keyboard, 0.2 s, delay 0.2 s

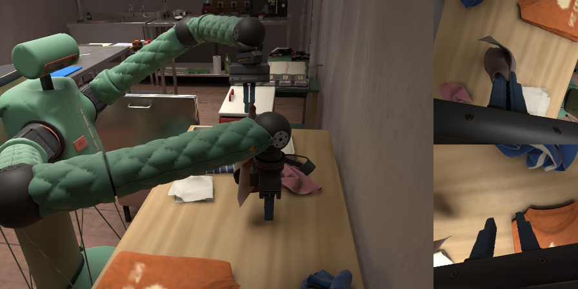R 102 532 681, 0 100 0, -10 0 -99, 30. L 76 368 930, -4 93 -37, -100 0 10, 3. Base. Camera 746, -2 46 89, 100 4 0

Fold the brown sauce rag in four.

L> a3 w6 i4 z3
